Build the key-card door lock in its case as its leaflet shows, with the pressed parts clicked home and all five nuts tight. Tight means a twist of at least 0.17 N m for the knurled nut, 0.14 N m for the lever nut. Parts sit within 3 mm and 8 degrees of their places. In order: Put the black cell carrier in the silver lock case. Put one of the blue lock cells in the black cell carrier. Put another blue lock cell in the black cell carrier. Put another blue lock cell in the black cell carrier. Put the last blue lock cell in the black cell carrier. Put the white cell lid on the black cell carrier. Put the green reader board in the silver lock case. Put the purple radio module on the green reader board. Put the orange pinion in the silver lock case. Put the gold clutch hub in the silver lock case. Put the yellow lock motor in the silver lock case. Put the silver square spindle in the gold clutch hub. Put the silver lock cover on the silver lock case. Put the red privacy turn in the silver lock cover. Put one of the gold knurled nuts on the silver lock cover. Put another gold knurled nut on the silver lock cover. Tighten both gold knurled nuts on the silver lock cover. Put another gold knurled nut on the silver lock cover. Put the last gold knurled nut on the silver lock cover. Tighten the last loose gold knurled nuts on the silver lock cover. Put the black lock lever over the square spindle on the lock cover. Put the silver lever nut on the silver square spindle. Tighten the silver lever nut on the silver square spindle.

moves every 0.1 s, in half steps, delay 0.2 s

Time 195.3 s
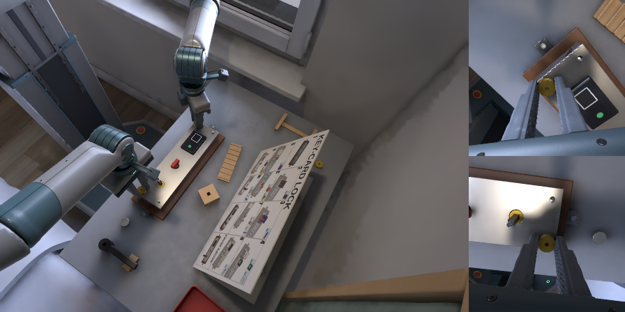C563 R444697322499600500436499423024e405596255 L480697381500600500535500406024e484629465

R499500503500644500500 L498498501500642500500e574448480
R499500503500644500500 L498498501500642500500
R499500503499644498500 L498498501500642500500
R499500503499644498500 L498498501500642500500e562448471
R498500501499644498500 L498498501500642500500
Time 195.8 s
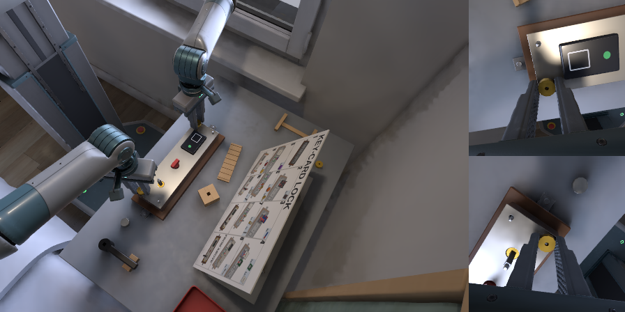C563 R444697322499600500402499520023e391608259 L480697381500600500435500424024e501619462

R498500501500644500500e451548538 L498498501500642500500
R498500501500644500500 L498498501500642500500
R499500503500644500500 L498498501500642500500
R499500503499644498500 L498498501500642500500e548444455
R499500503499644498500 L498498501500642500500
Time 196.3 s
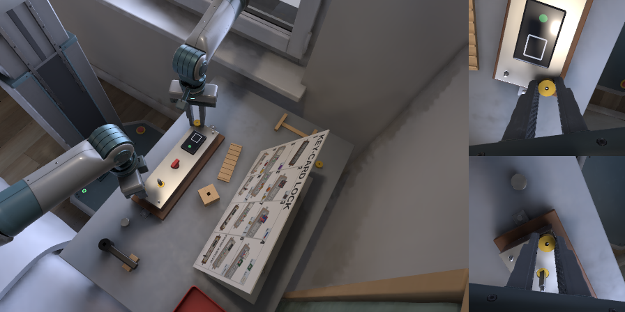C563 R444698322499600500471500596023e380619267 L480697381500600500402500522024e513608456

R498500501499646498500 L498498501500642500500
R497500502500646500500 L498498501500642500500
R498500504500646500500 L498498501500642500500e539442440
R498500504500624500500 L501498502500642500500
R498500501500578500500 L501498502500642500500
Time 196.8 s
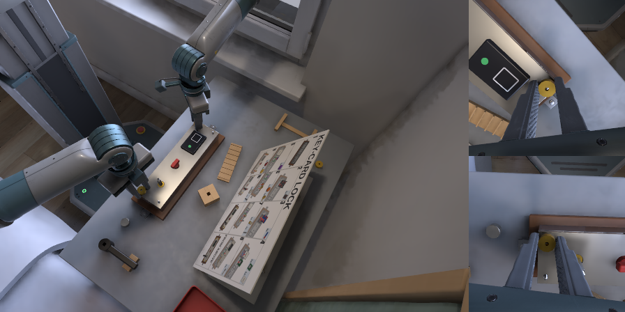C563 R444698322500600500570500571025e370630280 L480698381500600500473500596023e523596446

R500500500500538500500 L500498500500644500500
L500498500500644500500
L500496500500622500500e518440424
L500496500500578500500
hold
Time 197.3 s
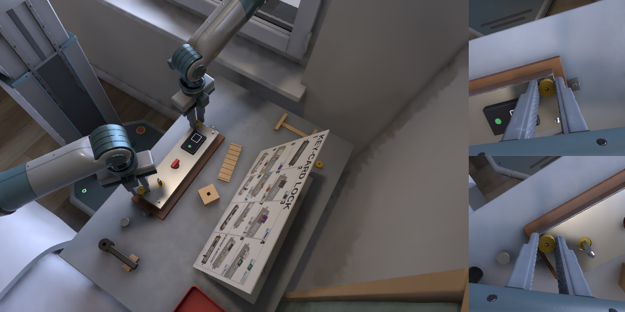C563 R443698322499600500594501534024e365636290 L480698381500600500571500571024e529583431

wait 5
L497494499
hold
hold
R500500500499544498500 L497494499500544500500
R500500500499588498500 L497494499500588500500
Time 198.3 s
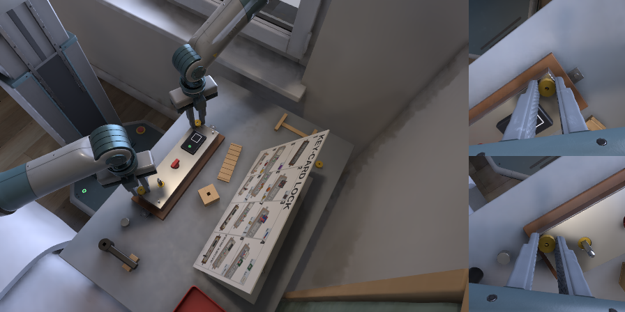C563 R443698322499600500594501533024e365636290 L480698381500600500586500552024e530578425

R498500501499618498500e479532582 L497494499500618500500e503460450
R499500503499620498500e485524565 L497494499500618500500e502476471
R499500503499586498500 L498494501500588500500
R498500501498548501500 L498496501
hold
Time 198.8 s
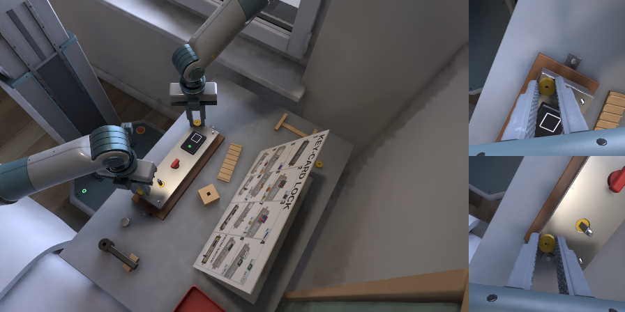C563 R443698322500600501597500476025e362640301 L480697380500600500600500497025e531573417

R498500501500506500500 L498496501500504500500
hold
R498500501500502500515 L498496501500502500514e500500504
R498498501500502500504e505496488 L498496501500500500505e502504511
Re505494481 Le500508516
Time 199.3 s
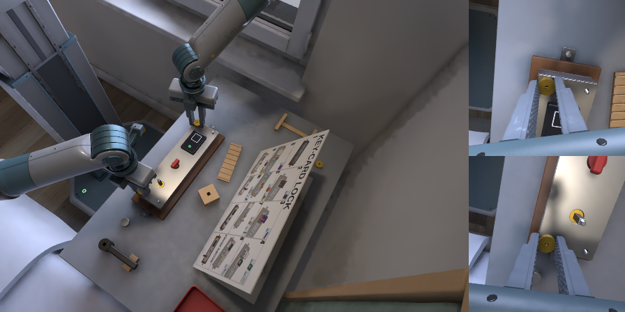C563 R444698322500600500590500457024e361641304 L480697380500600500597500476023e531572416

hold
L498498501
R500494500e506496487 L498494501e501502509
R498486501e508492479 L498488501e502504520
R498468501e517484458 L498468501e505502536
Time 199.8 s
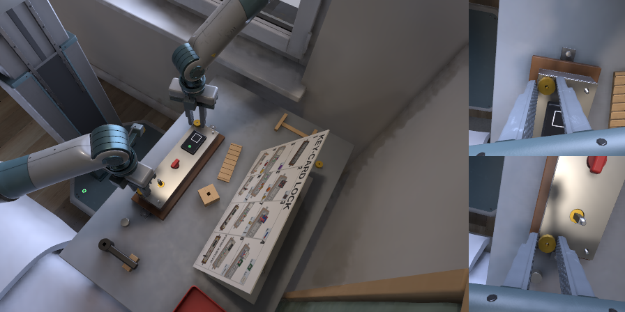C563 R443698322500600500590500456028e362640301 L480697380500600500597500476028e531573418

R498450501e525476441 L498450501e509502550
R500456500e525476444 L498456501e506504550
R498474501e520480458 Le501510537
Re512490477 L498492501
hold
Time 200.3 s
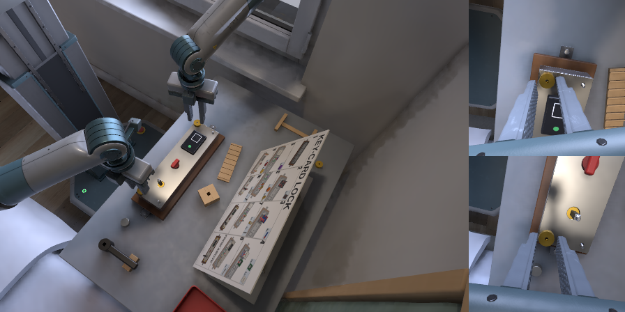C563 R444691322500600500590500456028e365637293 L480690380500600500597500476028e532574426

hold
hold
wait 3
L500502500
hold
L498500501
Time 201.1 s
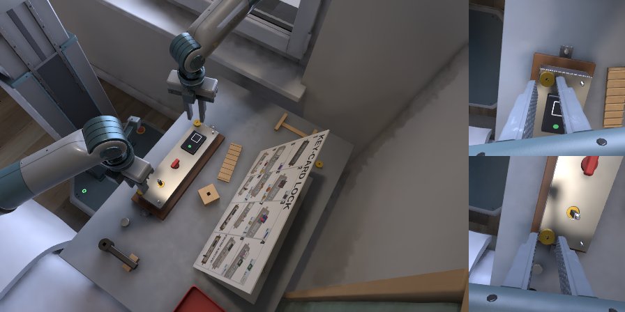C563 R443690322500600500590500456028e366635290 L480689380500600500597500476028e532575428

hold
hold
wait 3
Re505510497 Le504504502
R498496501e507520496 L498496501e506506503
Re510528494 Le508510505
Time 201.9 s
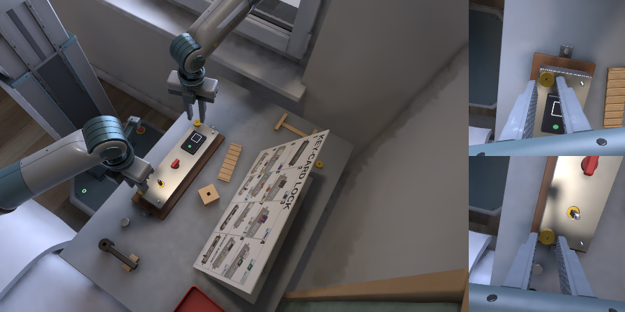C563 R443690322500600500590500456028e366635290 L480690380500600500597500476028e532575428

R500496500e513534495 Le508510502
Re515538494 Le510512501
Re518542494 Le510512501
Re519544493 Le511514503
Re520546495 Le511514503
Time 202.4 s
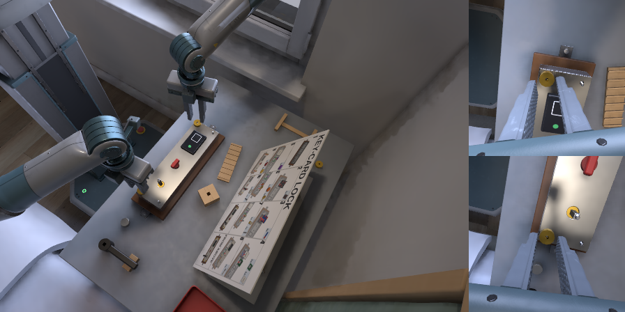C563 R443690322500600500590500456028e368641289 L480689380500600500597500476028e533578429

Re523544489 Le510514501
Re531532470 Le510514501
Re538520450 Le508512502
Re540512442 L498500501e508512502
R497500499e538508447 Le507512500
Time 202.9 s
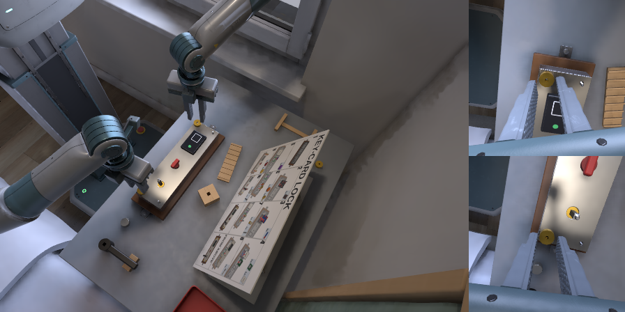C563 R444690322500600500590500456028e372651286 L480689380500600500597500476028e536581430

Re532504456 Le505510501
Re525502467 Le503508501
R498500501
Re512500486 L498500501e502502499
Le502500499
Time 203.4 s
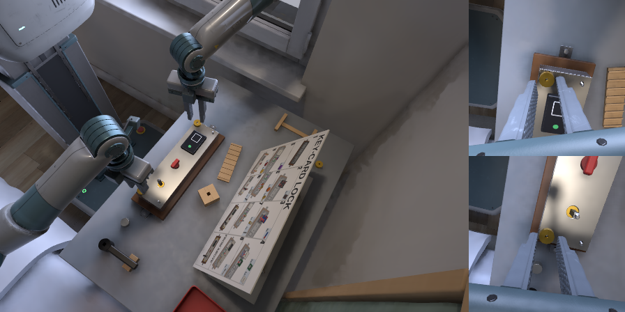C563 R444690322500600500590500456028e379653276 L480689380500600500597500476028e537584430

hold
hold
hold
R506500466496486500504e507462456 L508468498500492500500
R511504428492472502500e508426419 L522436494500478500504
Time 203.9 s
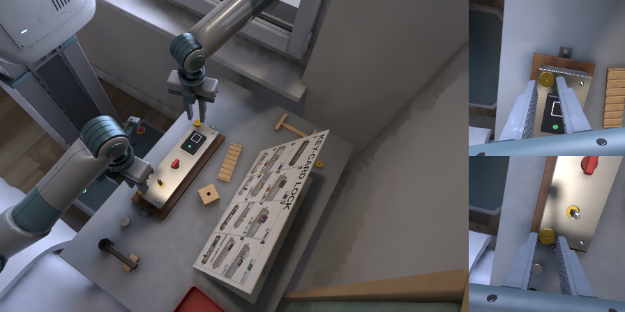C563 R443690322500600500590500456028e381653274 L480690380500600500597500476028e537584430

R520506384489456504500e506388385 L550416487503456501500
R524508356489446504500e497382388 L570416482503436501500
R528506339486442504500e484392405 L586420477504424500500
R531506336484440500500 L588420476504420500500
R540504339483438498505 L590414472503424501500
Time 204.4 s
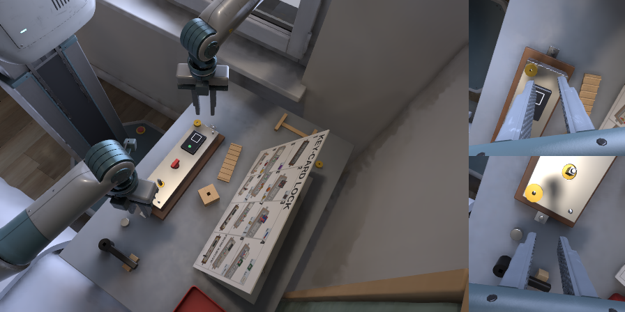C563 R447692301498600493598500482032e382637258 L490676378500600501600500505032e539574435

R551506342482434497503 L589406471502432499500
R570506347481432495500 L591392465500448500500
R586506354482432492500 L591380461500462500505
R606506368482432490500 L595376456499466498500
R618506382482432490500e541470490 L603380453499462498500e490436494
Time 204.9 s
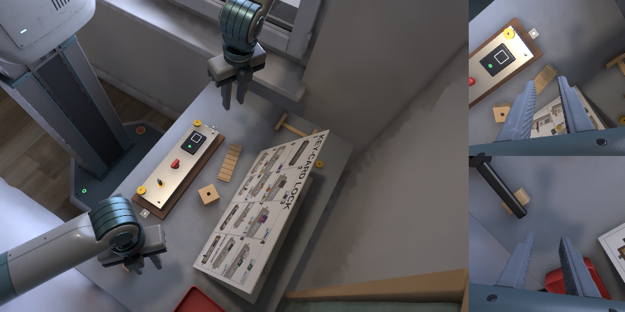C563 R457693269504598482597500525037e377621245 L508658372499600502586500550032e539561444

R633506398483432487503e556478497 L618402456500440500500e493450483
R645504412485434486505e569484503 L632426457502416503500e495468473
R654506426486434485500 L638458463503396505500e499490463
R656506434488436484506 L638484467503384505500e501504455
R654506439490438483500 L636504471503378505505
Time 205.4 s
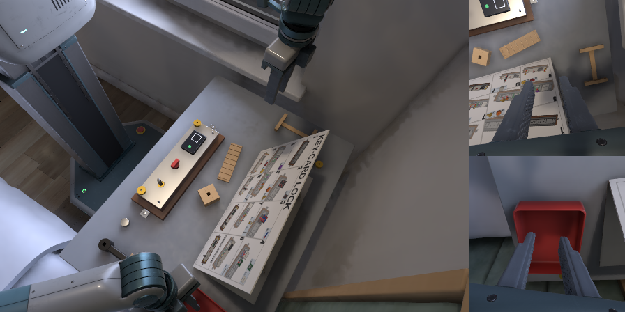C563 R486695242524594478568500573035e386614243 L535634361496600502554501584037e537548444

R646508444492442482500 L635512474500376504503
R611526460494456485500 L634516475500376504500e502534445
R570540477496472489500 L629522475498380504500e501532439
R535536493 L610542477498392504500
L585566482498410501500
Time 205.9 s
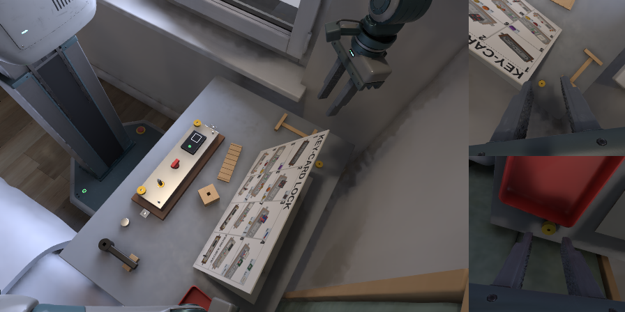C563 R516699228541590486533500594041e405613249 L565635354490599497465499594040e537551434

L552588490499436498500
L527600498499460498500
L508604502498474497500e502560480
L502604503501480497500e496556481
L501602502501480497500e496560477
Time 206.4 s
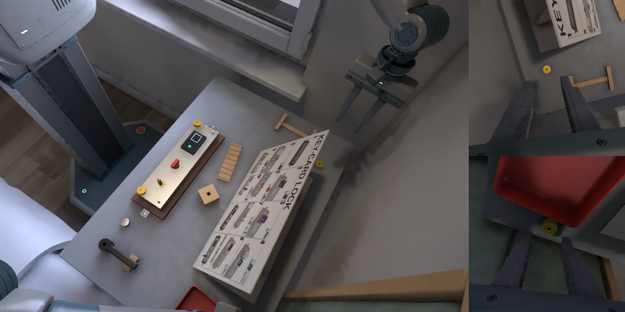C563 R519703228544589487530500595041e409616252 L580651350491599491421499561040e538562425

L501600502499480498500e496566474
L501600502499480498500e494566474
L501598502499480498500
L499600503499480498500
R497498502 L499600503499480498500
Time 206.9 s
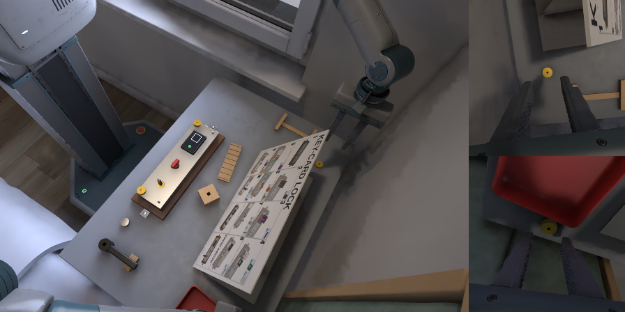C563 R519703228544589487530500595041e409616252 L581673350493599490413499549040e537574422

L501600502499480498500
L501598502499480498500
L501590502500482500500e471572454
L501578502500484500500e470564453
L499550503
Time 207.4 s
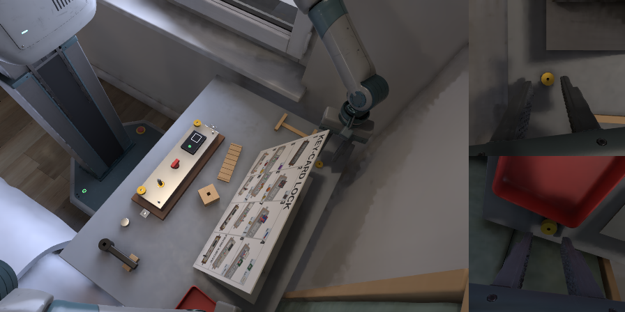C563 R519703228544589487530500595041e409616252 L581696351495599489406499535040e534589417

hold
hold
hold
hold
hold
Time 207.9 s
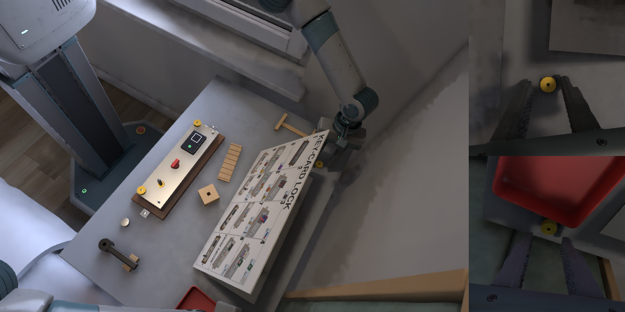C563 R519703228544589487530500595041e409616252 L582704351496599488404499529040e531597412

L498498501
R498510504500500500497
R496530505
R496538505
R498530504
R499514503
hold
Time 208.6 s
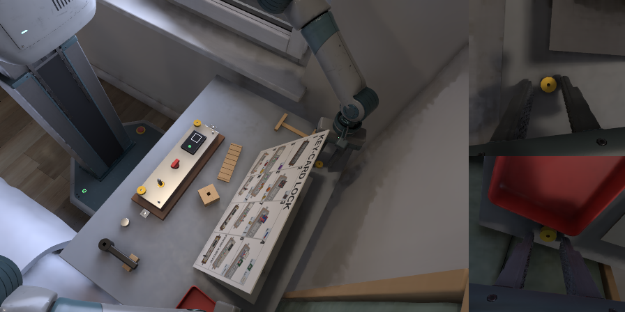C563 R518708228543589487530500595038e410618253 L582704350496599488404499530040e531597412

R497500502498500501478
hold
hold
hold
hold
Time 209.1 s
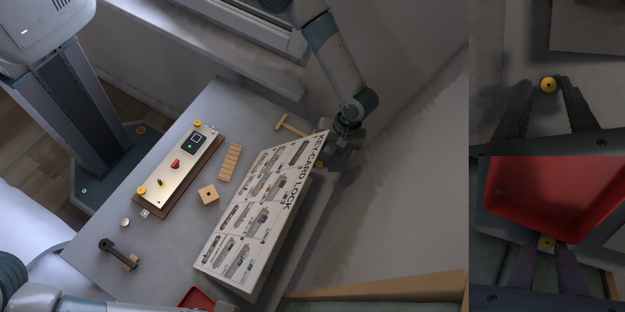C563 R519710228543589487530500595024e411619254 L582704350496599488404499530040e531597412

R498496501500500500490
R498480501
R498450501
R496418505
R488398512
R463408531502502499500
R428434559502506499500
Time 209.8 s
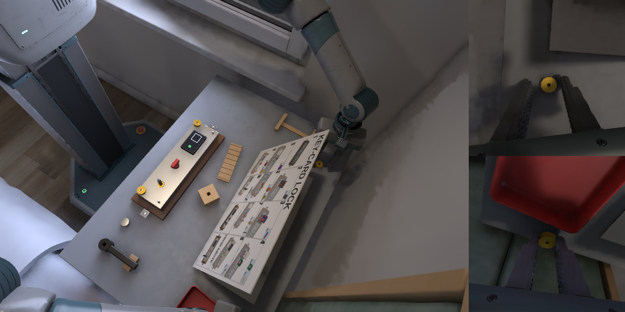C563 R518703228543589486530500595024e409616251 L582705350496599488404499530040e531597412

R395466583500508500500
R379486597501510502500
R372496606501510502500
R376498613503512501500e415510490
R382500618503512501500e428514496
